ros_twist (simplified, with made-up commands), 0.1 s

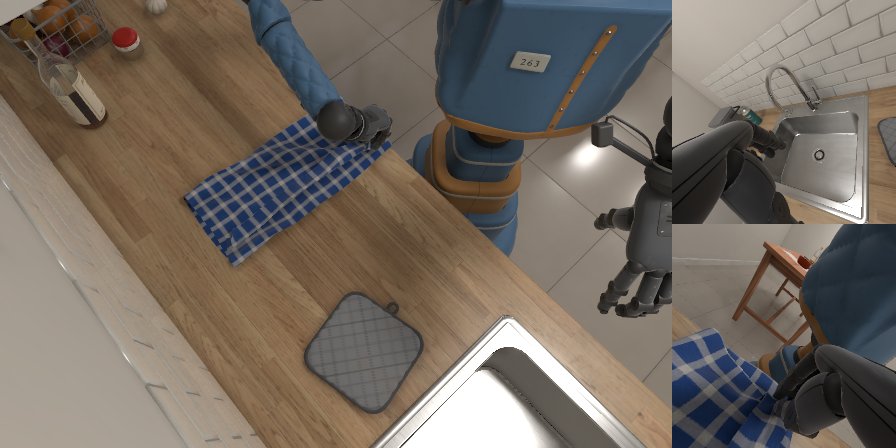R 179 -348 38, -1 2 -100, -72 69 2, 0, tips 18 45 121, 24 57 125, 6 56 124, -13 49 121. L 563 -27 365, 1 0 -100, -100 0 -1, 96, tips 17 13 122, 29 -105 124, 6 -107 125, -18 -107 121. Camera 784 -379 990, -38 -2 -92, -6 100 0

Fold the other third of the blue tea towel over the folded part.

right_twist: {linear: {x: 0.001, y: -0.001, z: 0.007}, angular: {x: -0.16, y: 0.16, z: 0.00}}
right_gripper: {position: 0.000}
right_thumb: {thumb_x: 0.000, thumb_y: 0.000, thumb_z: 0.000}
right_index: {index_x: 0.000, index_y: 0.000, index_z: 0.000}
right_middle: {middle_x: 0.000, middle_y: 0.000, middle_z: 0.000}
right_ring: {ring_x: 0.000, ring_y: 0.000, ring_z: 0.000}
left_twist: {linear: {x: 0.000, y: 0.000, z: 0.000}, angular: {x: 0.00, y: 0.00, z: 0.00}}
left_gripper: {position: 0.096}
left_thumb: {thumb_x: 0.000, thumb_y: 0.000, thumb_z: 0.000}
left_index: {index_x: 0.000, index_y: 0.000, index_z: 0.000}
left_middle: {middle_x: 0.000, middle_y: 0.000, middle_z: 0.000}
left_ring: {ring_x: 0.000, ring_y: 0.000, ring_z: 0.000}
